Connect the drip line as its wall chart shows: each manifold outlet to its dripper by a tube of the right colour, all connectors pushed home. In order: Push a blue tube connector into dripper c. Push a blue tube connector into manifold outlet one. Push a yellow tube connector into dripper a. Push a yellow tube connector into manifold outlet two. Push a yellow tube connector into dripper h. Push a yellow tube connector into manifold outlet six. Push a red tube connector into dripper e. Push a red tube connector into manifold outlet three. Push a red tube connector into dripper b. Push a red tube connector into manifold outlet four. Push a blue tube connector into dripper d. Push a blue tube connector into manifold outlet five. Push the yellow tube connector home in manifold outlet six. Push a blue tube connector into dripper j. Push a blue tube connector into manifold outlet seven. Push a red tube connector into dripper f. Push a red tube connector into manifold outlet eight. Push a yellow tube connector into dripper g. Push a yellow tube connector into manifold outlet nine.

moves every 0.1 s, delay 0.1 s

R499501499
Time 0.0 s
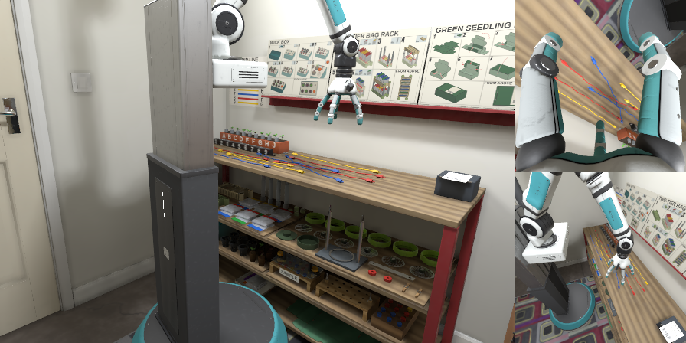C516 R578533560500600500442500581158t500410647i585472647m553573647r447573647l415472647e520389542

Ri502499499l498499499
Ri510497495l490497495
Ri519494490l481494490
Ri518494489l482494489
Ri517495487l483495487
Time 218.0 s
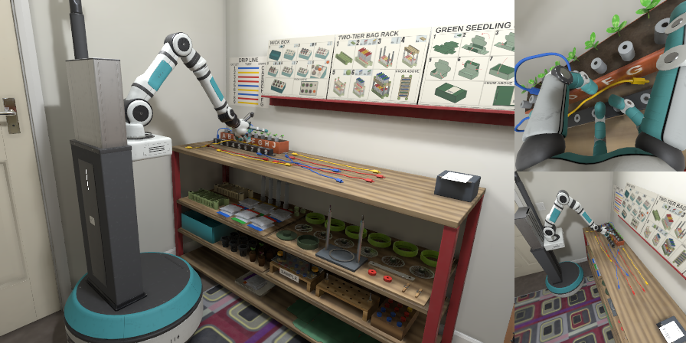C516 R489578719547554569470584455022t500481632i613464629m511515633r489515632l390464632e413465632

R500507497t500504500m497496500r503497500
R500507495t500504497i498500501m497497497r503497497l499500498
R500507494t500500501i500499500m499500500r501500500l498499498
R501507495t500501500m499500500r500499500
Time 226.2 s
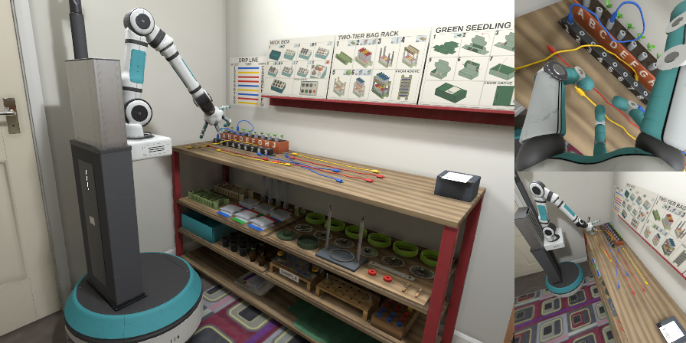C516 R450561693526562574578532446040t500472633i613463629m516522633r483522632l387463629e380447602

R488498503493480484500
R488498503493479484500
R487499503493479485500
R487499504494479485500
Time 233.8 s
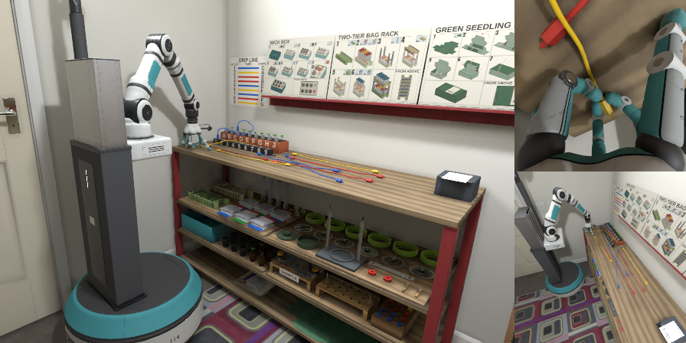C516 R408598720501600501430501429011t500491627i607466634m512508631r487509632l393466635e388464647

Rt500489507i507497493m499506501l494497494
Rt500489508m498505501r503505501l496498496
Rt500489508i503499497m497505501l498500498
R501501498t500489509m496504501r504504501
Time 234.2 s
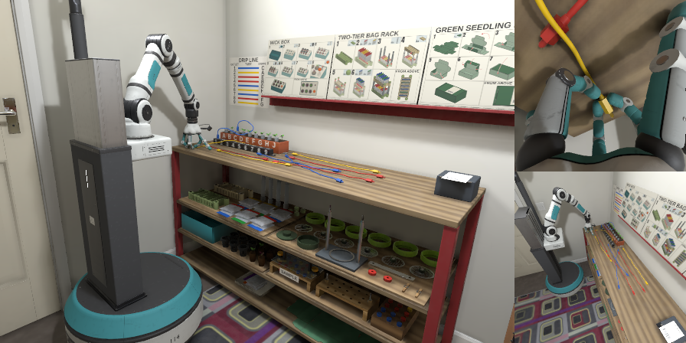C516 R408598720500600501430501429017t500486629i612464630m513513633r487512633l387463629e388464647

R501497498t500489509m495504501r505504501
R501490498t500489509m494503500r506504500
R501482498t500490507m494501498r506503499
R500475498m494500497r507502498
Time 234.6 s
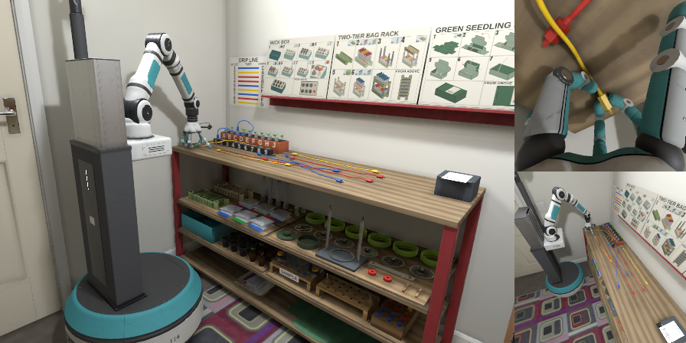C516 R408595719500600500430500429026t500478637i612464630m512517635r488515635l387464629e388463645

R500474498t500499501m493498497
R500480498t500502499m493497496r507500497
R501488499t500503498m492497496r507499497
R501494499t500506496m492496495r508499496
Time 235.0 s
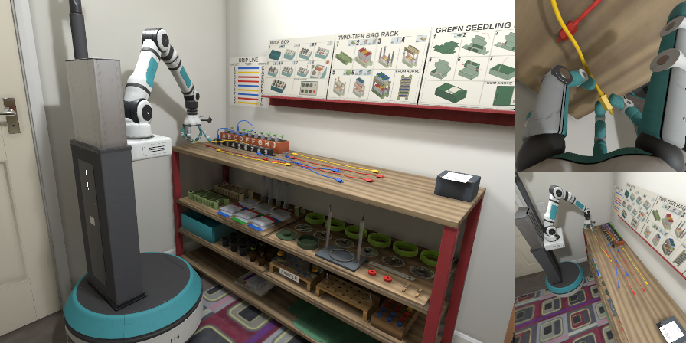C516 R408585719500600501430500429027t500476638i612464630m512517635r488516634l387464629e386459640

Rt500506495m491495495r508498496
Rt500505497m491495495
Rt500503498m491495494r509498496
R500501498m491495494
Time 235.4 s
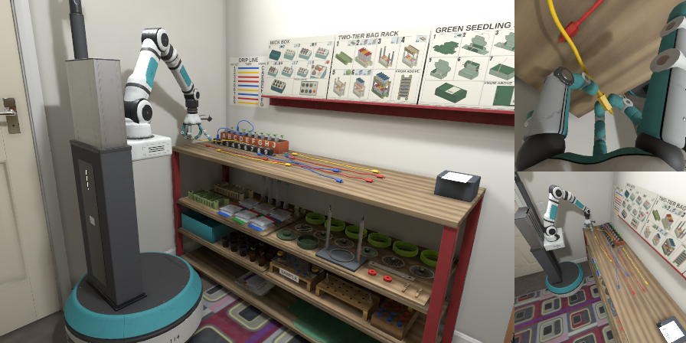C516 R408584719500600500430500429021t500483633i612464630m512515634r488515634l387464629e386459639

R500504498m490495494r510498495
R500508499
R500515499m489496494r510498495
R500520499m489496494
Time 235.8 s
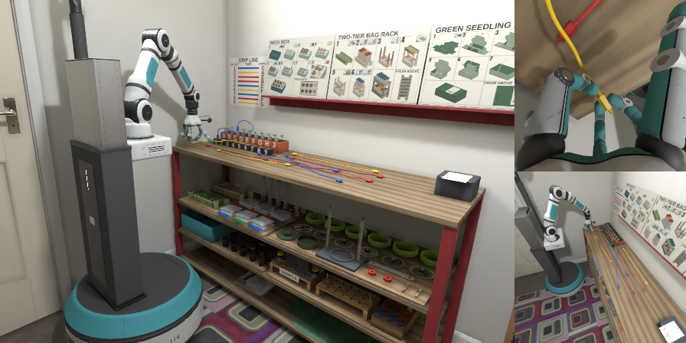C516 R408588719500600500430500429020t500483633i612464630m512514633r488514633l387464629e386460641

R500522499
R500521499t500499499m489497494r510499495
R500516498t500495499m491501494r508503495
R500511498t500491499m494504494r505506495
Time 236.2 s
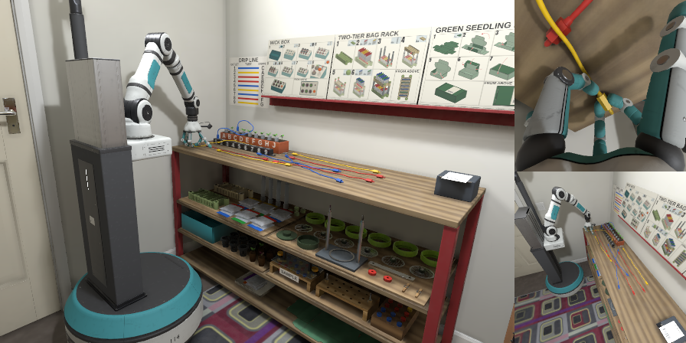C516 R408596719500600500430500429021t500482632i612463630m512514633r488514632l387464629e388463646

Rt500486500m497508495r502510496
R500502499t500486501m498509496r502511497
Rt500488502m498507498r501509499
Rt500493502m499505499r501507500
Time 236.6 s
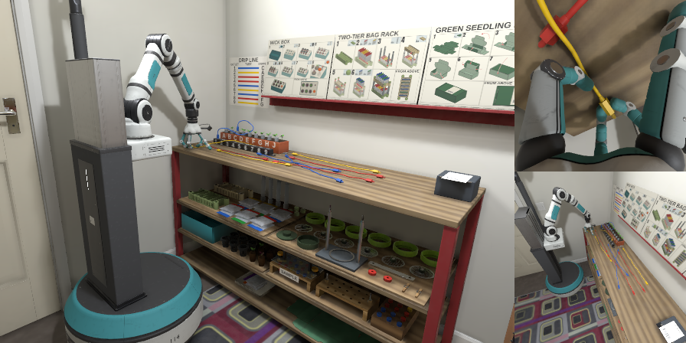C516 R408597719500600500430500429041t500469630i612463630m513523629r487524629l387464629e388464646

Rt500495503m499504500r501505501
Rt500497503m499503501r501504501
Rt500499504m499502502r502502502
Rm499501502r501500502
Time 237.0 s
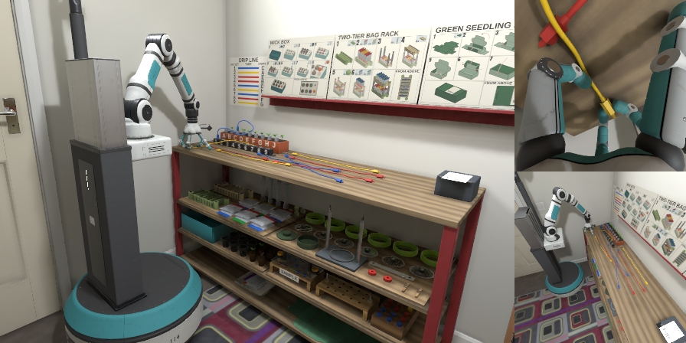C516 R408597719500600501430501429047t500468631i612463630m513527630r487529631l387464629e388464646

R500501498t500500503m501499502
R500500498t500500503r500498501
R500496498m500499501r500497500
R500491498t500500502m500498501r499497500
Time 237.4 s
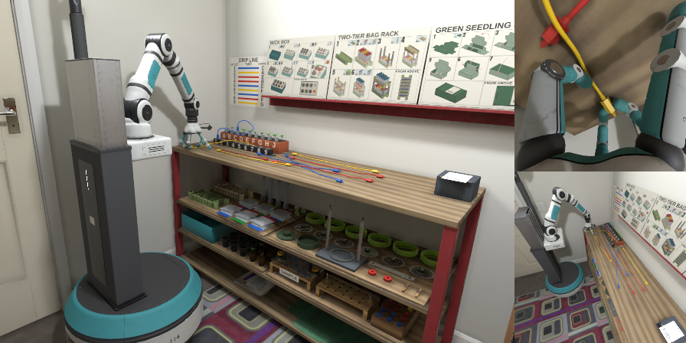C516 R408596719500600501430501429046t500468634i612463630m514526632r486527633l387464629e388463646

R499484497t500502499m502497500r499497500
R497478496r497497500
R494476495t500502498
R491476494
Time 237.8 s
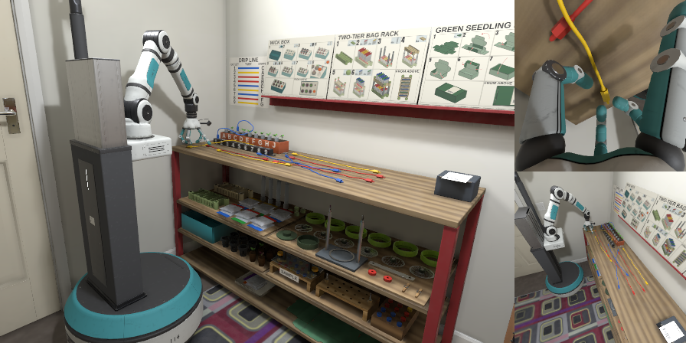C516 R407589719500600501430501429042t500470634i612463630m516524632r484524633l387464629e386461642

R492481494m501500500
R494488495
R497494497
hold
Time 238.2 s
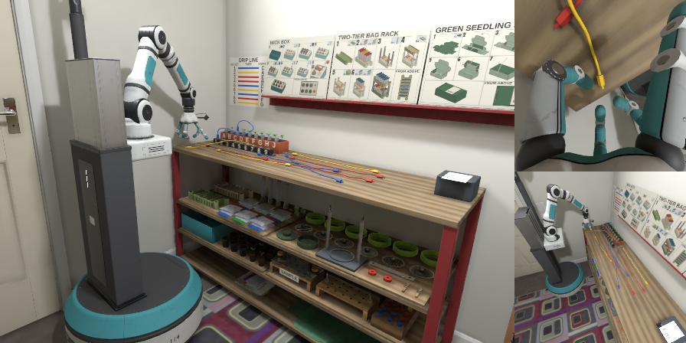C516 R404581717500600501430501429042t500471633i612463630m517523632r483523633l387464629e383457636

hold
hold
R502505500500502500500t500501500i501500499m499499500r501499500
R505511502500504500500
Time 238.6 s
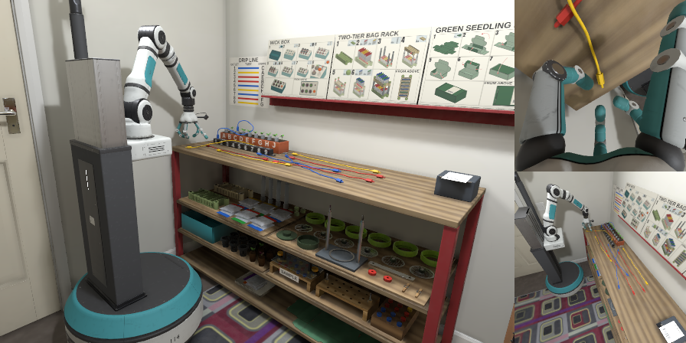C516 R404582717500600500429500429042t500471633i612463630m517523632r483523633l387464629e383457636

R508519505500506500500t500501500
R509524506500507500500
R509526505500507500500
R507524504500505500500
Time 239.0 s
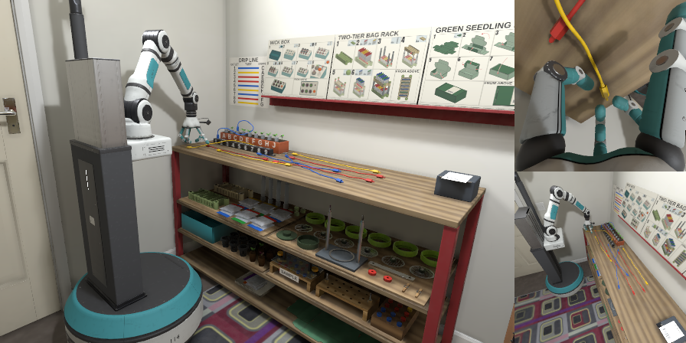C516 R407592720500600500422500437040t500472633i611464631m516523632r484522633l387464629e387462644

R504520502500503500500
R501515499
R500509498
R500505499
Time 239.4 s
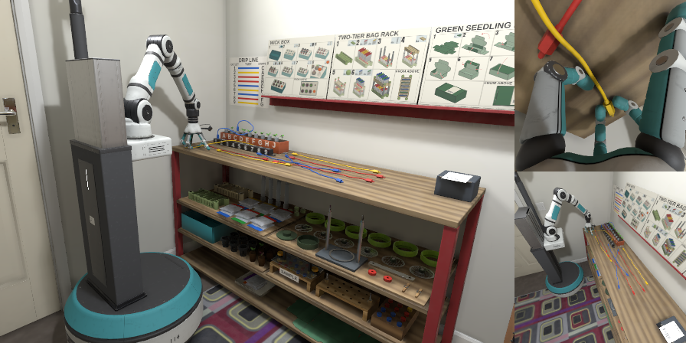C516 R408598721500600499421500439040t500472632i611464631m516522632r484522632l387464629e388465648

hold
Rr499500501
R500503498
hold
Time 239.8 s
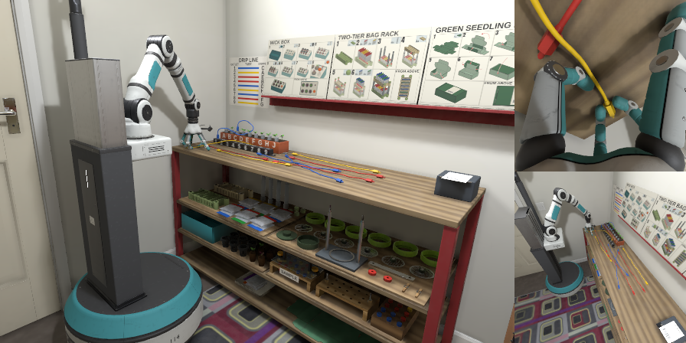C516 R408598721500600500421500439039t500472632i611464631m516522632r484522632l387464629e388465648

hold
Rt500503501m498498501r501498501
Rt500506501m496495501r503495501
Rt500509501m495492501r505492501
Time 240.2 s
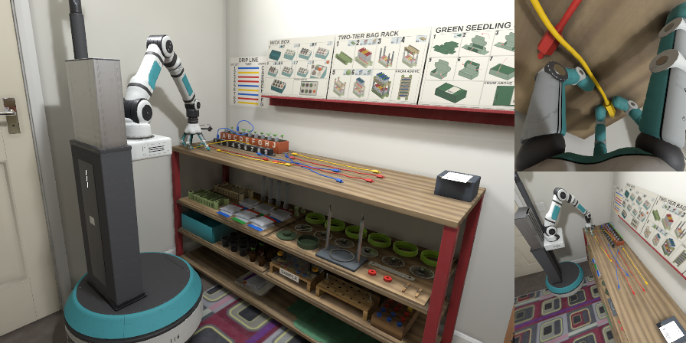C516 R408598721500600500421500439034t500475632i611464631m515521632r485521632l387464629e388465648

Rt500502499m498498499r501498499l501500501
Rt500508495i499500501m494493495r506493495l504501504
Rt500513490i496501503m491489491r509489491l506502505
Rt500514491i493502505m490488491r510489491l506502505
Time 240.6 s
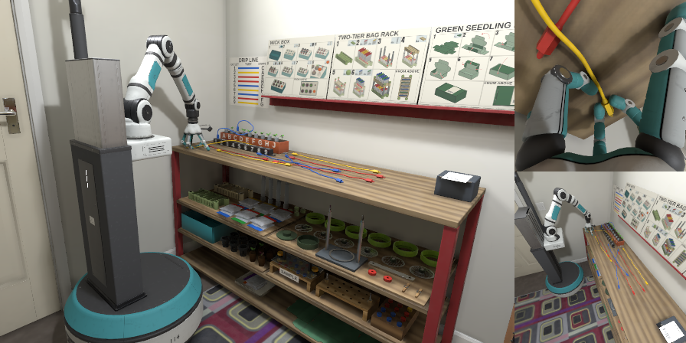C516 R408598721500600499421500439018t500485628i610464632m513514630r488513629l389464631e388465648

Rt500508495i493502505r509492494l506502505
Rt500503500m490494495r508497498l506501505
Rt500500502i494502505m491496496r506500500
Rt500498504i494502505m493498498r504502502l506502505
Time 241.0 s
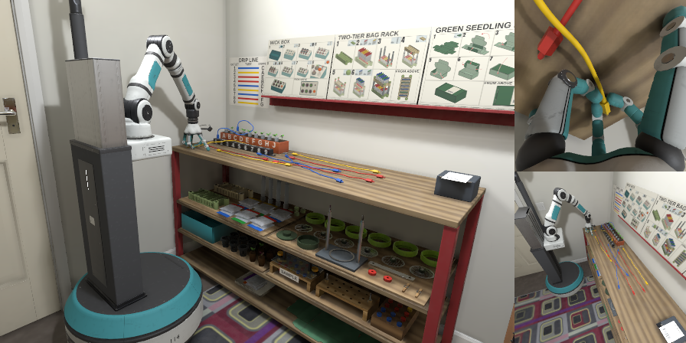C516 R409598721500600500421500439010t500491626i608465633m513510631r489507628l390465632e388465648

R500500499500500500500t500497504m493498499r504503502
Rt500498503m493498498r505502501l506502505
Rt500500501i494502505m492497497r505501500l506502505
Ri494502505l506502505
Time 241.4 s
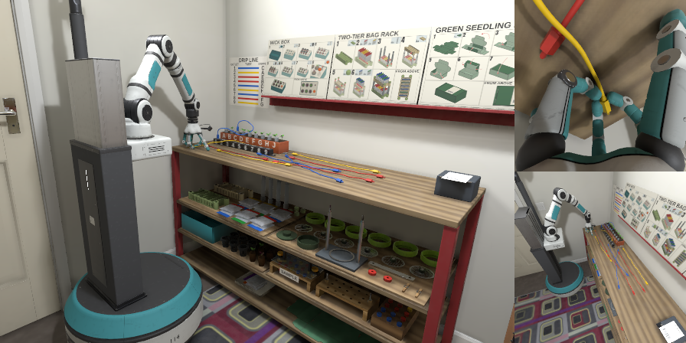C516 R409598721501600500421501439012t500489629i606466635m514511633r489508630l392465634e388465648

Rt500501500
R500500499500500500500t500494504i501499499m497501500r500504503l499499499
Rt500492505i511496490m497502499r500506503l497498497
R500501498t500491505i509496491r500507503
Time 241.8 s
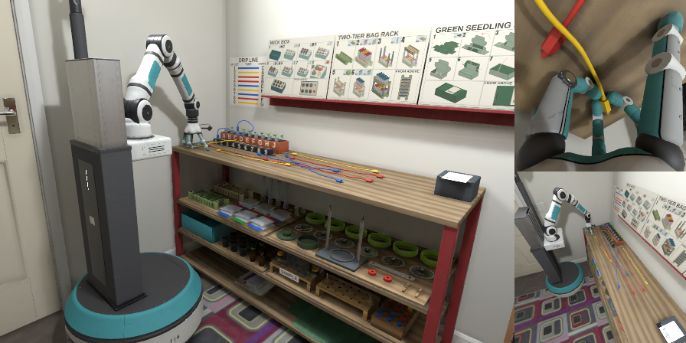C516 R409597721501600500421501439014t500487630i606466636m514511634r488509631l393466634e388465647

Rt500494503i505498495m495502499r501506502l497499497
Rt500496502m495501499r503505501l495499495
Rm494501498r504505500l496499496
Rt500497501m494503498r503506500l497499498
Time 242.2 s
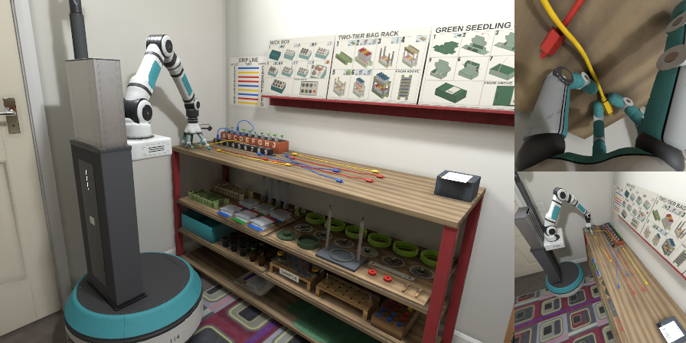C516 R409598721501600500421501439022t500481634i613463629m513514634r487514633l391465633e388465647

Rr504506500
Rt500498500l496499496
Rm494500497r505503499l497499497
hold
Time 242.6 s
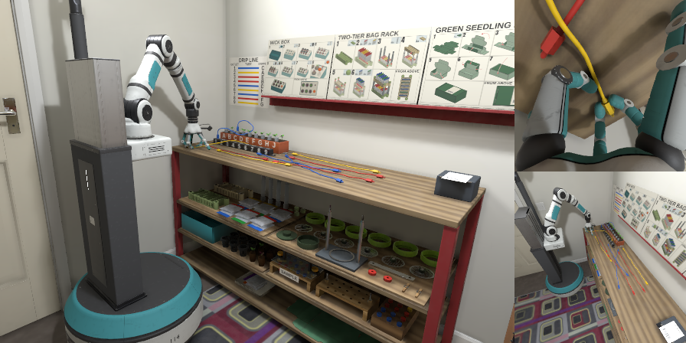C516 R409598721501600500421501439027t500479634i613463629m513517634r487517633l388464629e388465648

Rt500500499m493498497r505501499
Rt500502499m496498498r503500499
Rt500504497i497501503m497496497r503497497l503501503
Rt500506496i494502505m496495496r504495496l506502505
Rt500506496i494502505m495494495r505495496l506502505
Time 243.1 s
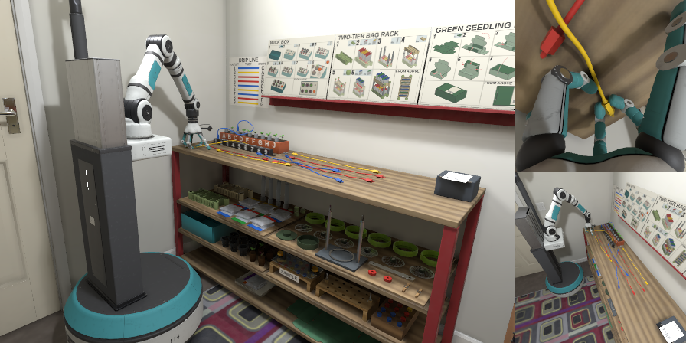C516 R409598721501600500421501439024t500481632i612463630m513517633r487516632l388464630e388465648

Rt500504498i494502505m495495496l506502505
Ri494502505r504498499l506502505
Rt500496503i505499496m498501500r501502502l494498495
Rt500495504i505499496m497501501r502503503l495498496
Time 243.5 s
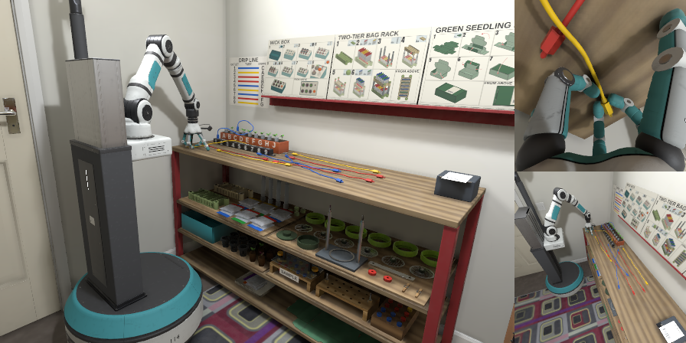C516 R409598721501600500421501439019t500485630i605465635m513514632r488512631l393466635e388465647

Rt500495504i508498493r502504502l493497493
Ri504499496m496500499r503503501l497499497
R500501498499500502500m495500499l499500499
R500501498498500504500r503502500
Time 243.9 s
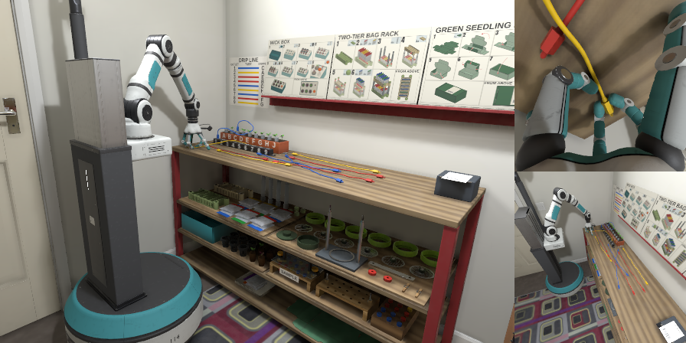C516 R408598721501600500421500439024t500480633i612464629m514515634r487515633l387463629e388465648

R501500499496500505500m494500499r504502500
R501499499494500507500m494499498
R502498499493500508500r504502499
R502497500494500508500m494498496r505501498
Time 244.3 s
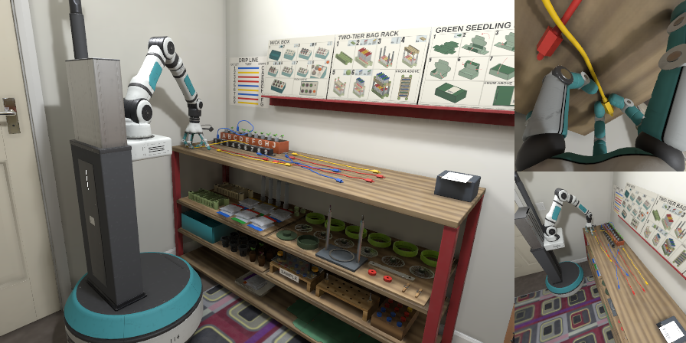C516 R408597721492599493421489440025t500480633i613464629m513517635r487516634l387463629e391468651

R502493500494500508500t500500499m493498496
R501489499495500507500
R501484499496500505500m493498496r506501498
R501481499497500504500t500501500
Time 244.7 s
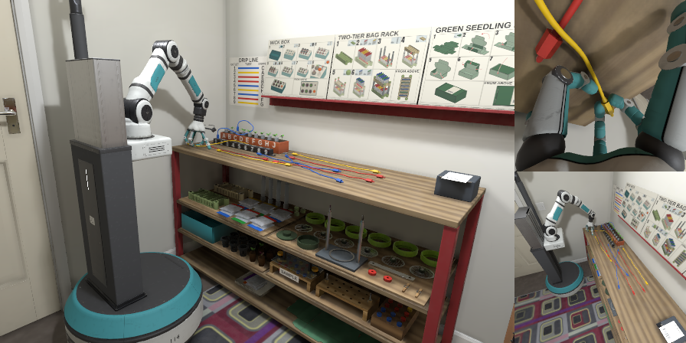C516 R409594721482597486423477441024t500480633i613464629m513516634r487516633l387463629e393470652

R501480500498500503500m492497495
R501481499498500503500
R501486499r507500498
R501491499499500501500t500501500
